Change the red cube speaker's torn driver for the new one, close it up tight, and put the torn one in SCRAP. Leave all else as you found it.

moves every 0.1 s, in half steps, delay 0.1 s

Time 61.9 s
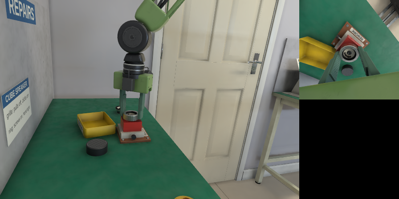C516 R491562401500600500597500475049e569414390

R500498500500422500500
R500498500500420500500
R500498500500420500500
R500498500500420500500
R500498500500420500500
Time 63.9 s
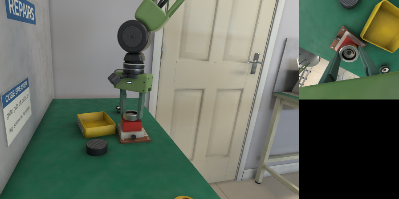C516 R491562400500600500405500531049e569414391

R500498500500422500500
R499498502500422500500
R499498502500420500500
R499498502500420500500
R499498502500420500500
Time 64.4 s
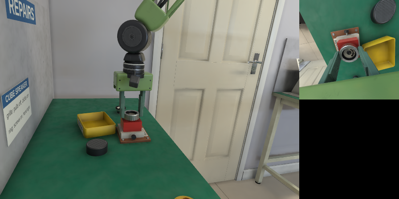C516 R491562400500600500410500457049e569414391

R499498502500420500500
R499498502500420500500
R499498502500436500500
R499498502500468500500
hold
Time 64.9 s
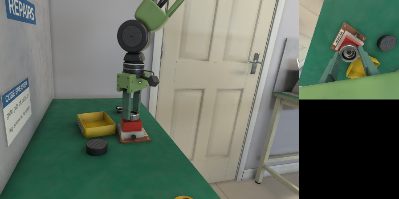C516 R491562401500600500461500408049e569414391

hold
R499498502500502500510
R499498502502510501500
R499498502502538501500
R501500498500566500500
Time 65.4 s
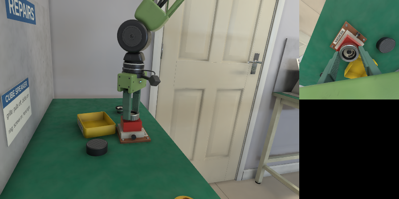C516 R491562401500600500462500408058e569413390

R500500500500578500500
R500500500500580500500
R500500500500578500500
R500500500500578500500
R500500500500580500500
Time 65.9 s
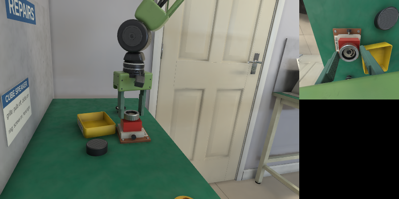C516 R491562401500600500411500454059e569413390

R500500500500580500500
R500500500500578500500
R500500500500578500500
R500500500500580500500
R500502500500580500500
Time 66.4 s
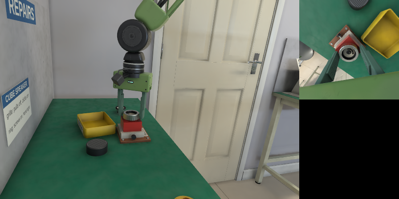C516 R491562401500600500404500529059e569413390

R500500500500578500500
R500500500500578500500
R502500501500580500500
R500500500500580500500
R500500500500578500500
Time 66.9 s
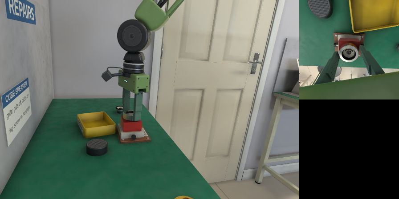C516 R491562401500600500451500587059e569414391

R501500498500578500500
R500500500500578500500
R500500500500580500500
R500500500500580500500
R500500500500578500500
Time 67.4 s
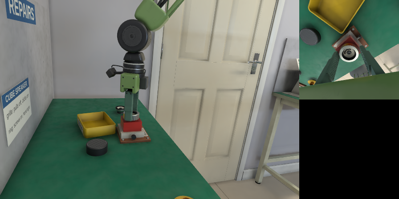C516 R491562401500600500525500597059e569413390

R500500500500578500500
R500500500500580500500
R500500500500580500500
R500500500500578500500
R500500500500578500500
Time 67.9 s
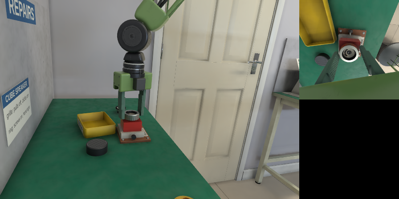C516 R491562401500600500585500553059e569413391

R500500500500580500500
R500500500500580500500
R500500500500578500500
R500500500500578500500
R500500500500578500500
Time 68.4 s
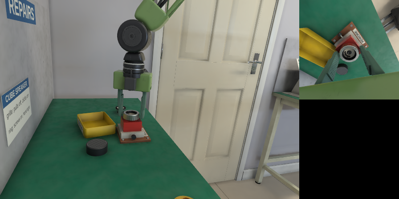C516 R491562401500600500598500479059e569414391

R500500500500580500500
R500500500500580500500
R500500500500578500500
R500500500500578500500
R500502500500578500500
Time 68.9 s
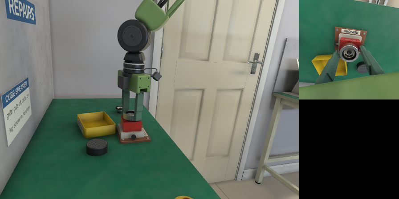C516 R491562401500600500556500417059e569413391

R500500500500570500481
R500500500500542500500
R500500500500504500500
R499500502500462500500
R500500500500432500500
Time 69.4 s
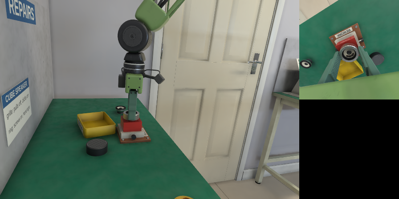C516 R491562401500600500514500401050e569413391

R500500500502420501500
R500498500502418501500
R499498502500420500500
R499498502500420500500
R499498502502420501500
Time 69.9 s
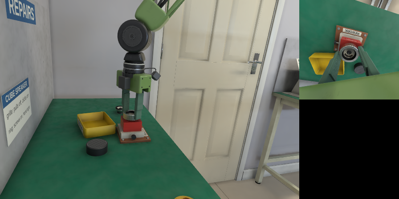C516 R491562401500600499575499434049e569414391

R500498500502422501500
R500498500500422500500
R500498500500420500500
R500498500502420501500
R500498500500420500500
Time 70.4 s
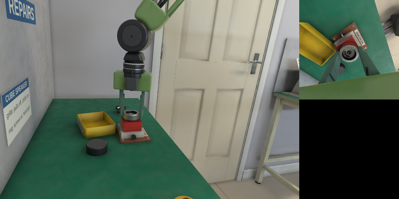C516 R491562401500600500600500505049e569413391

R500498500500420500500
R500498500500420500500
R500498500500420500500
R500498500499420502500
R500498500500420500500
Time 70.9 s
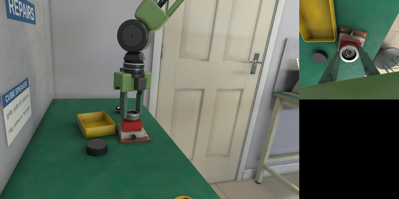C516 R491562401500600500568500573049e569413390

R500498500500420500500
R500498500500420500500
R500498500500422500500
R500498500500422500500
R500498500500420500500
